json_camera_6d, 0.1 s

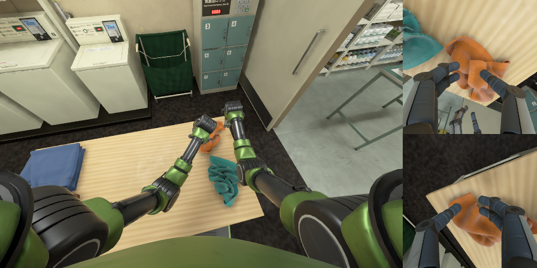R 170 -77 985, -1 54 84, -4 84 -54, 32, tips 0 -25 145, 12 24 147, -12 24 147. L 11 24 890, 13 51 85, -61 -64 48, 36, tips 0 27 146, 12 -27 147, -12 -26 147. Base. Head 0 57. Camera 1671, 0 -54 -84
{"right": {"position": [0.170, -0.077, 0.985], "rotation": [0.999, 0.040, -0.019, -0.044, 0.843, -0.536], "gripper": 0.032, "thumb": [0.000, -0.025, 0.145], "index": [0.012, 0.024, 0.147], "middle": [-0.012, 0.024, 0.147]}, "left": {"position": [0.011, 0.024, 0.890], "rotation": [-0.784, 0.580, -0.224, -0.607, -0.637, 0.475], "gripper": 0.036, "thumb": [0.000, 0.027, 0.146], "index": [0.012, -0.027, 0.147], "middle": [-0.012, -0.026, 0.147]}, "base": [0.000, 0.000, 0.000], "head": [-0.002, 0.999]}

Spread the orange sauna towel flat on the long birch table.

{"right": {"position": [0.170, -0.076, 0.985], "rotation": [0.999, 0.040, -0.019, -0.044, 0.843, -0.536], "gripper": 0.032, "thumb": [0.000, -0.025, 0.146], "index": [0.012, 0.024, 0.147], "middle": [-0.012, 0.024, 0.146]}, "left": {"position": [0.012, 0.024, 0.890], "rotation": [-0.789, 0.573, -0.221, -0.600, -0.645, 0.473], "gripper": 0.038, "thumb": [0.000, 0.029, 0.146], "index": [0.012, -0.028, 0.147], "middle": [-0.012, -0.028, 0.147]}, "base": [0.000, 0.000, 0.000], "head": [-0.001, 0.999]}
